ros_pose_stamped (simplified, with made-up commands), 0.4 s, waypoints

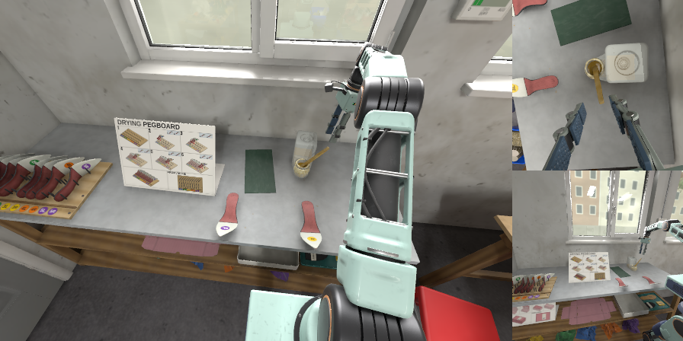R 676 -89 239, -6 15 -99, 99 12 -4, 46. Base. Head 6 49. Camera -2 142 761, 66 7 -75, 10 -99 0
pose: {position: {x: 0.6759, y: -0.0892, z: 0.2390}, orientation: {x: -0.663, y: -0.745, z: -0.035, w: 0.072}}
gripper: {position: 0.0460}
base: {forward: 0.0000, left: 0.0000, turn_left: 0.000}
head: {pan: 0.101, tilt: 0.852}

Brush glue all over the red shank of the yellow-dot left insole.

pose: {position: {x: 0.6767, y: -0.0887, z: 0.2322}, orientation: {x: -0.663, y: -0.745, z: -0.035, w: 0.072}}
gripper: {position: 0.0360}
base: {forward: 0.0001, left: -0.0010, turn_left: 0.000}
head: {pan: 0.098, tilt: 0.850}
